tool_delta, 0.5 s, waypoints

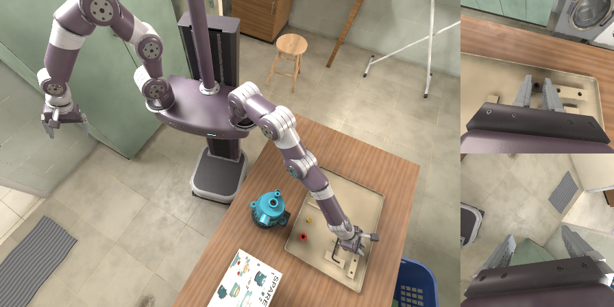R -628 650 421, -36 90 -23, -84 -42 -34, 94. L 510 963 31, 62 70 -36, -49 -1 -87, 25. Base. Camera 1004, -3 89 45, 100 3 0

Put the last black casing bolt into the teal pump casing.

R500500500501500501500 L499500501500500500475 B500500500
